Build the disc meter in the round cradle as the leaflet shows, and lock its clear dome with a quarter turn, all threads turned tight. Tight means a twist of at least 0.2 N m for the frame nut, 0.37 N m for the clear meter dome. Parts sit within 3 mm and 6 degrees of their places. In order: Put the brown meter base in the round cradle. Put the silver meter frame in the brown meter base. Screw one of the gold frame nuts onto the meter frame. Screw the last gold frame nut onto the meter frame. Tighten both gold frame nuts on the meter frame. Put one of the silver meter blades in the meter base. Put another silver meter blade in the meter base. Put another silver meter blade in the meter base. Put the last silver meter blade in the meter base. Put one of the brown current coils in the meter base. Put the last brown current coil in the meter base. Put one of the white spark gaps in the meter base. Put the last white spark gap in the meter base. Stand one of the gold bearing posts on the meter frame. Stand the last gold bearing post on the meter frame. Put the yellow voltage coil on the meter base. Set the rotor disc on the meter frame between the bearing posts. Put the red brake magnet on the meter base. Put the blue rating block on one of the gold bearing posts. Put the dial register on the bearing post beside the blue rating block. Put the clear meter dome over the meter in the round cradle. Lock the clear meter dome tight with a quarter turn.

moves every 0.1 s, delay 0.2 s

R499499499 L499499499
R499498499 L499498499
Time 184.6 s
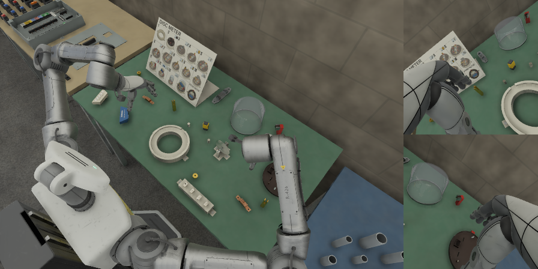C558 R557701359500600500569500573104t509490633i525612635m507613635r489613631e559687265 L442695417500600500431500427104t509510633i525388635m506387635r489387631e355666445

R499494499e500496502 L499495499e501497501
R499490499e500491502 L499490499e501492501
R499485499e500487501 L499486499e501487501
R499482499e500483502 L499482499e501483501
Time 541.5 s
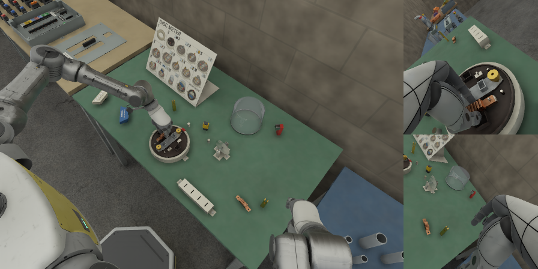C558 R564682295500600500523500597054t511502634i516599635m507547580r489543571e525609192 L458745410501600501425500566009t516468634i517433636m507452568r489453560e363653425

R497503502t501504500i500496500 L499495500r500501506
R495511507500501500500t501508500i500493500 L499487500m499501507r500501506
R493521512500504500500t502510500i500490500 L495480502500499500500r500501505
R491529517500508500500t502511500i500490500 L489476505499498500500m500500505r500502504
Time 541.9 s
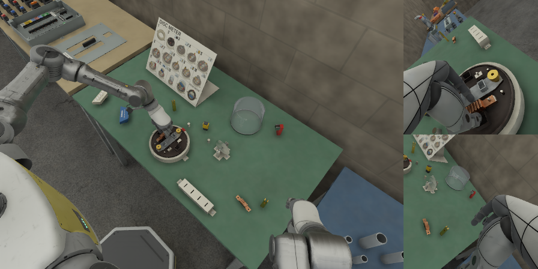C558 R564683296499600500523500597053t511503634i516598635m507547580r489543571e526610192 L458744410501600501425500566012t515469634i516429636m507453572r489454565e363653425

R489535521500512499500t502511500i500489500 L482473511499494500500r500502503
R487539523500514499500t502510500i500489500 L476468515500488500500m500500502e471474500
R485540525501514499500t502509501i500489500 L472465517500484500500m500500502e467469498
R486541525501514499500t501507501i500489500 L470464518499482500500e465468495
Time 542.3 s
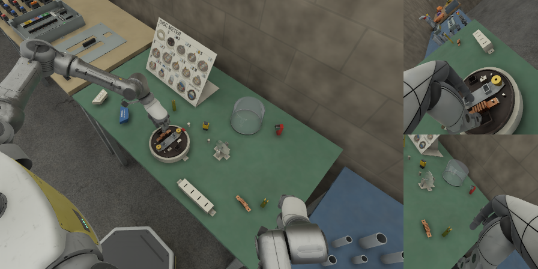C558 R561695303499600499534501594034t513516634i516586635m507547580r489543571e531623196 L454734412501600501422501563012t515469634i516429636m507453578r489456570e357646426

R487542524500515499500t501507500i500495500 L470465519499482500500e465472493
R488542524500515499500t501502500i500495500 L470465519500482501500
R487542525500514499500t501504500 L470465519500482501500
R487544524500514499500t500502499i500497499 L470466519499482500500
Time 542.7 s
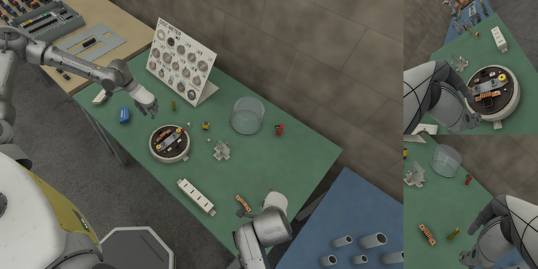C558 R556713313499600500553501585018t514526634i517573636m507547580r489543571e536648204 L442719420501600501409501541012t515470634i516429636m507454580r489457571e340633424

R488542523500514499500t501510498i501490498m500500498r500500499 L470466519500483500500
R489540520500514499500t500502500i499500500m500501500r500500501 L469466519500483500500
R491536517500512499500t500504499i500496499r500500499 L469466518500482500500
R493532513500509499500t499497501i499505501m500500501r500500501 L470465519500482500500
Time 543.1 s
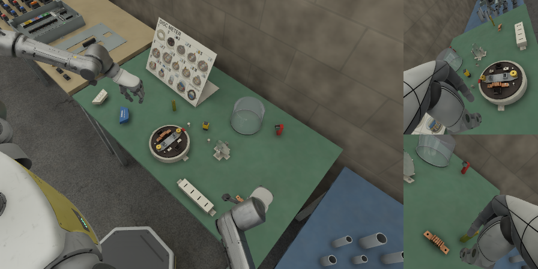C558 R551731324499600500569500572011t515531633i517568635m507547580r489543571e533673216 L430704429500600501401500515012t515470634i516429636m507453580r489457571e325621417

R495526508500506499500e492521516 L471467518499483500500
R497520504 L471469518499484500500
R499512502500501500500 L474474516500486501500
L477479514500490501500
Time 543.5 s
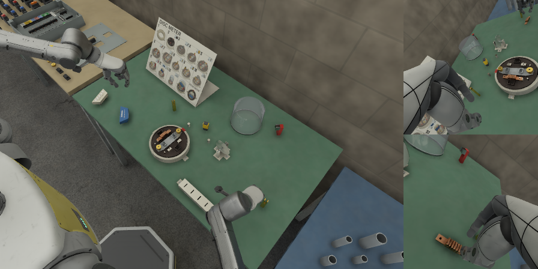C558 R548745330500600500579500561010t515532634i516569635m507547580r489543571e528687225 L416690438501600500401501488012t515470634i516429636m507453580r489457571e312611408

R500500499 L481487511500494500500
L486496508500497500500
L492501504
L497501501
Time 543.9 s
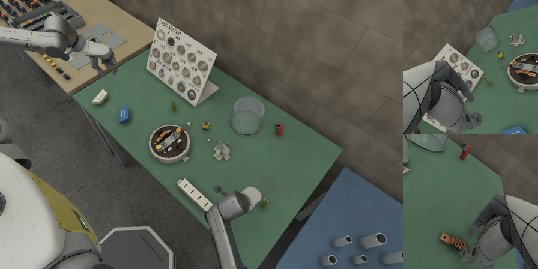C558 R547748331500600500580500561012t515531634i516570635m507547580r489543572e528689226 L406681444501600500404500472012t515470634i516429636m507453580r489457571e306606401

hold
hold
hold
hold
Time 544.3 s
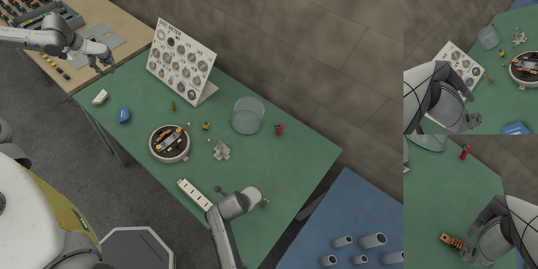C558 R548748331500600500580500561012t515531634i516570635m507547580r489543572e528689226 L404682446500600500404500472012t515470634i516429636m507453580r489457571e305605400

hold
R501499498 L501499498
hold
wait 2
R498506501
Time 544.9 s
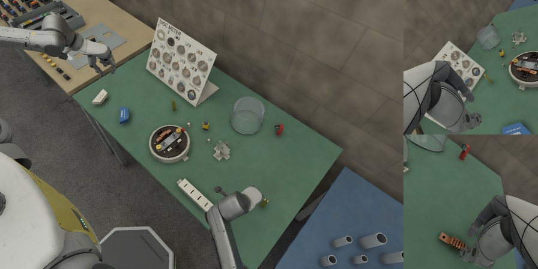C558 R548748331500600500580500561012t515531634i516570635m507547580r489543572e528689226 L405682446500600500404500472012t515470634i516429636m507453580r489457571e305606400

R497512503
R498514502
R499512500t500502500i500498500
R499507499t501505500i501495500
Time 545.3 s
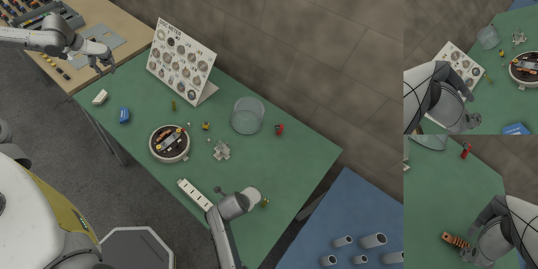C558 R547751331500600500579500561012t515531634i516570635m507547580r489543572e527691227 L405682446500600500404500472012t515470634i516429636m507453580r489457571e305606400

R499503499
Rt501505500i501495500
R500501499t500502500i500495500
R500501499t500503499i500496499r500500499
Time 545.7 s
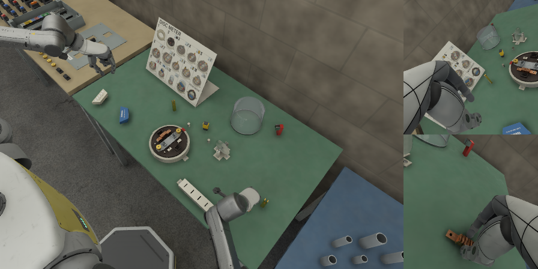C558 R547755332500600500579500561006t516534634i517566636m507547580r489543572e525693228 L405682446500600500404500472012t515470634i516429636m507453580r489457571e305606400

Rt501510497i501490496m500500497r500500497
Rt502517494i503485494
R500498499t502517494i503485494m500500496r500500497
R499492499t501517494i502484494m500500497r500500497
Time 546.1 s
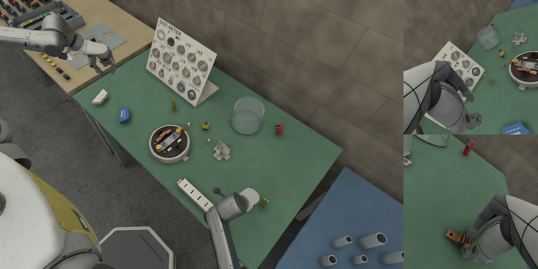C558 R547755332500600500579500561004t516535634i517564635m507547579r489543570e525693228 L405682446500600500404500472012t515470634i516429636m507453580r489457571e305606400

R500487499t501516495i502484494m500500497r500500497
R500490499t501516495m500500497r500500497
R500495499t501516495m500500497r500501497
Rt501516495m500500497r500501497
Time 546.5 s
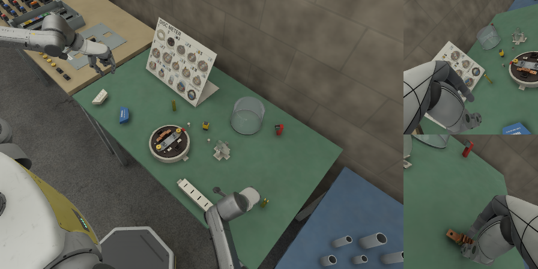C558 R547753332500600500580500561003t516537634i517564635m507547575r489543566e526692227 L405682446500600500404500472012t515470634i516429636m507453580r489457571e305606400

Rt501516495m500500497r500501497
R499498500t501516495m500500497
R492497505500499500500t501516495m500500497r500501498
R484496512500496500500t501516495m500501498
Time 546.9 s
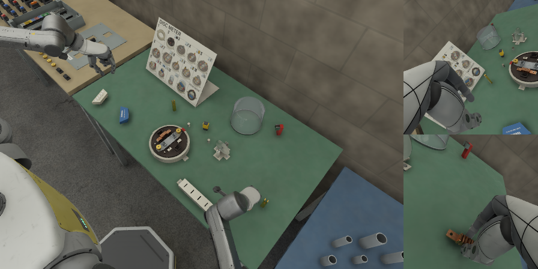C558 R547752332500600500579500561003t516536634i517564635m507547571r489545563e526692227 L405682446500600500404500472012t515470634i516429636m507453580r489457571e305606400

R476494520500489500500t501516495m500501498r500502499e504501515
R469492526500482500500t501516495e507497518
R464490530501477500500t501516495e508495521
R462490531501474500500t501516495e509493523
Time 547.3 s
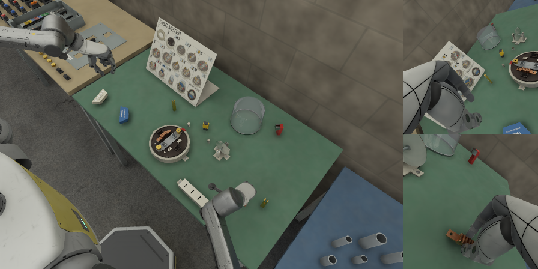C558 R541750337500600500575500567004t516536634i517564635m507548568r489546561e527693231 L405682446500600500404500472012t515470634i516429636m507453580r489457571e305606400

R461490532500472500500t501516495e509492526
R461490532500472500500t501516495e509490530
R461490532501472500500t501516495e510488532
R461490532501472500500t501516495e510486535
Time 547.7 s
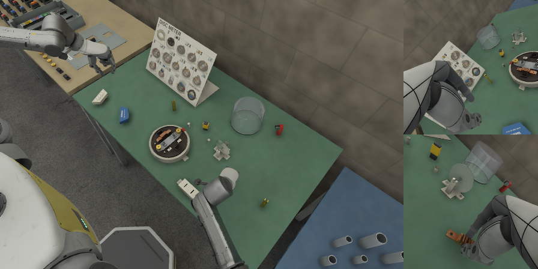C558 R525747351501600500545500589004t516536634i517564635m507548568r489547560e530690241 L405682446500600500404500472012t515470634i516429636m507453580r489457571e305606400

R461490532501472501500t501516495
R461489532501472501500t501516495
R461489532500472501500t501516495
R461490532500473501500t501516495
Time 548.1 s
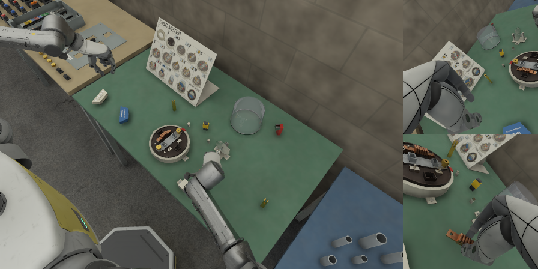C558 R508743365502600501505499600004t516536634i517564635m507548568r489547560e534685256 L405682446500600500404500472012t515470634i516429636m507453580r489457571e305606400

R461490533501473501500t501516495
R461491533501472501500t501516495
R463493531501473500500t501516495
R466495528501476500500t501516495
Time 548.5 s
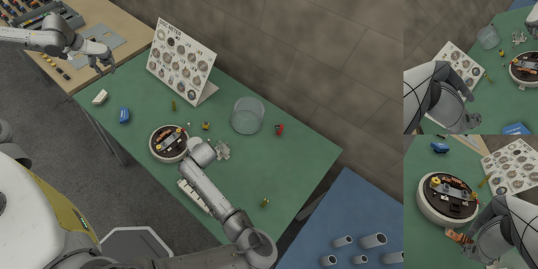C558 R491739380501600501465499594004t516536634i517564635m507548568r489547560e535676276 L405682446500600500404500472012t515470634i516429636m507453580r489457571e305606400

R471497524501482501500t501516495
R476500519500488501500t501516495e484489536
R483505513500493500500t501516494e486496524
R490507507501497500500t501516494e489503515
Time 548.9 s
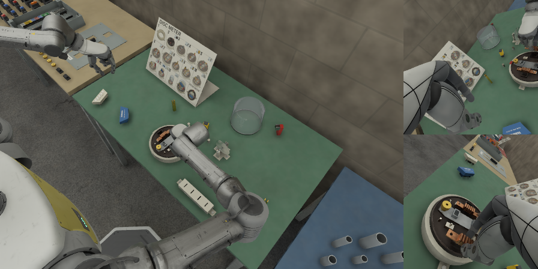C558 R477738393500600502435498576004t516536634i517564635m507548568r489547560e530667296 L405682446500600500404500472012t515470634i516429636m507453580r489457571e305606400

R496505502t501516495
Rt501516495
Rt501516495
Rt501516495
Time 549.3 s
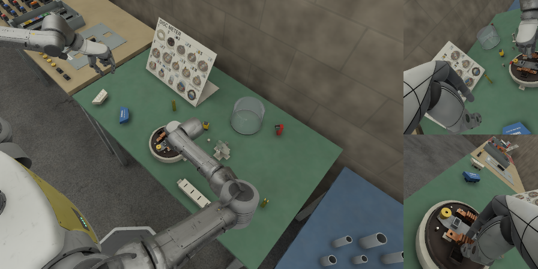C558 R472741397500600502430498571004t516537634i517564635m507548568r489547560e526667302 L405682446500600500404500472012t515470634i516429636m507453580r489457571e305606400

Rt501516495
R500499499500501500500t501516495
R500501499500502501500t501516495
R500503499t501516495
R500504499t500516495
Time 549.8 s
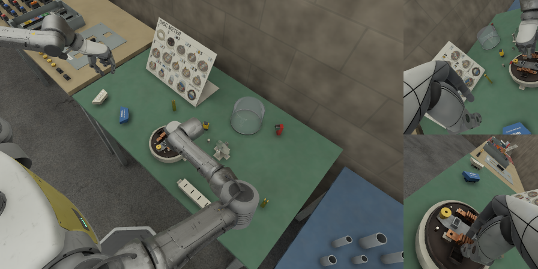C558 R472741397500600503431498572004t516536634i517564635m507548568r489547560e526667302 L405682446500600500404500472012t515470634i516429636m507453580r489457571e305606400

R499504498t500516495
R499504498t500516495
R500505498t500516495
R500505499t500516495
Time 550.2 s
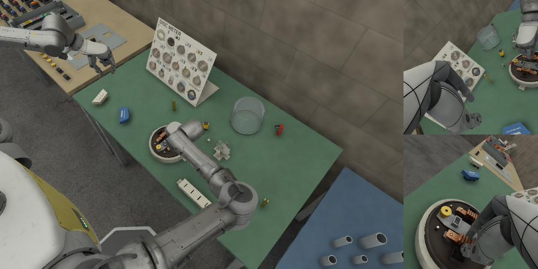C558 R472743398499600503431498573004t516536634i517564635m507548568r489547560e526668302 L405682446500600500404500472012t515470634i516429636m507453580r489457571e305606400

R500504499t500516495
Rt500516495
Rt500516495
Rt500516495
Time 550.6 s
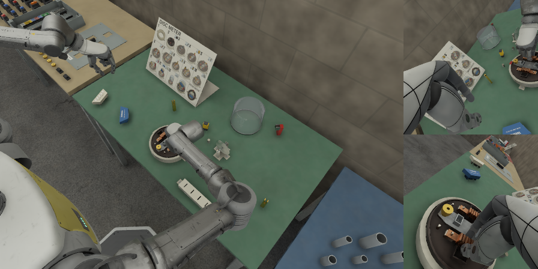C558 R472745398499600503431498573004t516536634i517564635m507548568r489547560e525670302 L405682446500600500404500472012t515470634i516429636m507453580r489457571e305606400

R500500498t500512496i502488496
Rt500504499i501496499
Rt500499500i500501500
hold
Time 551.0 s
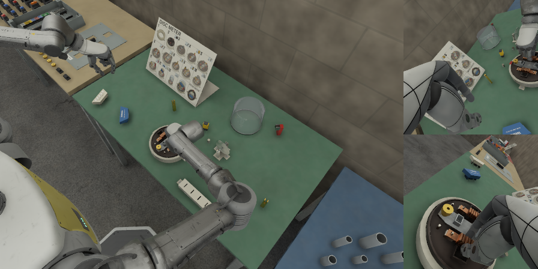C558 R472745398499600503431498573004t516536634i517564635m507548568r489547560e525670302 L405682446500600500404500472012t515470634i516429636m507453580r489457571e305606400

Rt500499500
Rt500499500i500501500
Rt500497500i500502500
Rt499497500i499503500
Rm500500501
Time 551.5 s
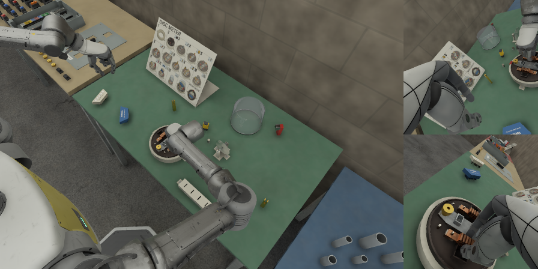C558 R472745397499600503431498573007t516534634i517566635m507548568r489547560e525670302 L405682446500600500404500472012t515470634i516429636m507453580r489457571e305606400

Rm500499505r500498505
R500498499t500501500m500499504r500497507
R500491499m499499508r500497507
R501485499m499500505r500499506
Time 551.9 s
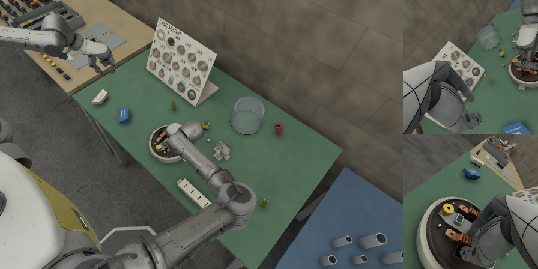C558 R472745397499600503431498573011t515532634i516569635m507548569r489546561e525670302 L405682446500600500404500472012t515470634i516429636m507453580r489457571e305606400

R507485500500502500500
R514490501500506500500m500500502
R525495504500514500500t500499500m500500502r500500501
R534498507500523500500m500500502
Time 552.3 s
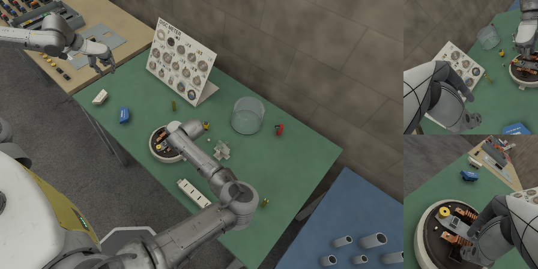C558 R473740398499600503432498574010t516533634i516570635m507547576r489544570e526667302 L405682446500600500404500472012t515470634i516429636m507453580r489457571e305606400

R540500508500529500500m500500502
R543502509499532500500m500500502
R543504509499532499500m500500502
R540505509500530499500
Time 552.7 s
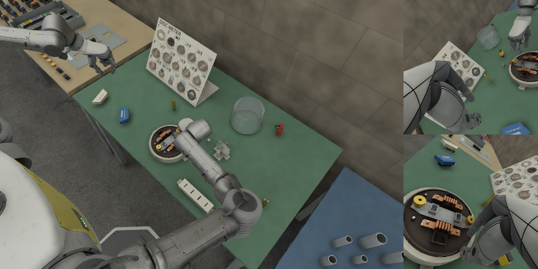C558 R486739401500600502457498590010t515532634i516570635m507547578r489544571e528671297 L405682446500600500404500472012t515470634i516429636m507453580r489457571e305606400

R535506507500526500500
R530507506500523500500
R524509504500519499500
R520510503500515499500
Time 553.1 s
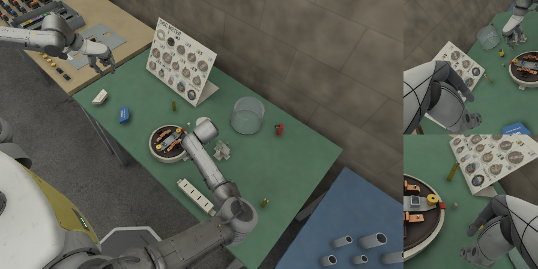C558 R504742405499600500500500600010t515532634i516570635m507547580r489544571e525679294 L405682446500600500404500472012t515470634i516429636m507453580r489457571e305606400

R513511502501510499500
R508511500501506499500
R503507499
hold
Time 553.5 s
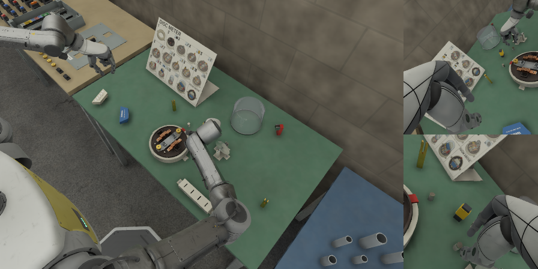C558 R512746407499600500522500597010t515532634i516570635m507547580r489544571e521684295 L405682446500600500404500472012t515470634i516429636m507453580r489457571e305605400

hold
R497505499e497500505
R495511500
R496513500
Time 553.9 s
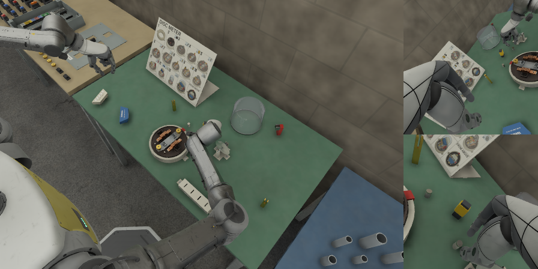C558 R513748408500600500525500597010t515532634i516570635m507547580r489544571e520685295 L405682446500600500404500472012t515470634i516429636m507453580r489457571e305605400

R498511499t500501500i500498500
R499507498t500504500i500495500
hold
R500500498t501504500i501495500
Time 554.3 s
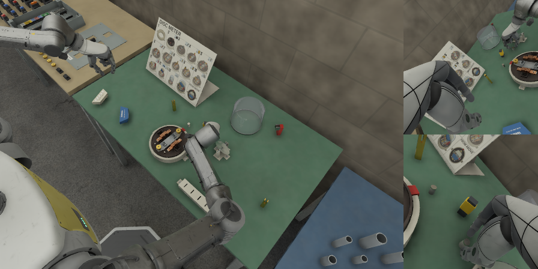C558 R512753408500600500524500597010t515532634i517569635m507547580r489544571e518687296 L405682446500600500404500472012t515470634i516429636m507453580r489457571e305605400

R500500499t501504500i501495500
R500501499i501495500
Rt500499500i500499500
Rt500504499i500495498m500500499r500500499
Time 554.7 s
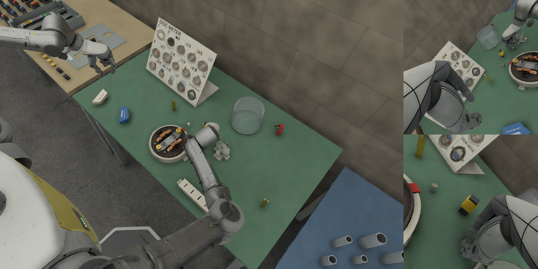C558 R512754408500600500524500597003t516536634i517564636m507547580r489544571e517688296 L405682446500600500404500472012t515470634i516429636m507453580r489457571e305605400

R500497498t501507498i501493497m500500496r500500497
R500491498t501507498
R500487499t501508498m500500497r500500497
R500490499t501508498m500500497r500500497
